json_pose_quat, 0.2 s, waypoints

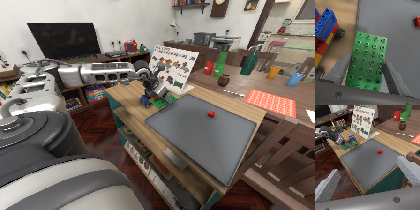R 340 -134 381, 51 77 -38, 85 -53 4, 110. L 474 396 108, 58 -7 -81, -11 -99 0, 63. Base. Head 46 36. Camera 101 63 429, 56 58 -59, 72 -70 0
{"right": {"position": [0.340, -0.134, 0.381], "rotation": [0.253, -0.721, -0.413, -0.495], "gripper": 0.110}, "left": {"position": [0.474, 0.396, 0.108], "rotation": [0.018, 0.951, -0.054, 0.304], "gripper": 0.063}, "base": [0.000, 0.000, 0.000], "head": [0.802, 0.629]}

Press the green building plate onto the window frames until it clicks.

{"left": {"position": [0.496, 0.440, 0.120], "rotation": [0.025, 0.948, -0.089, 0.306], "gripper": 0.052}}
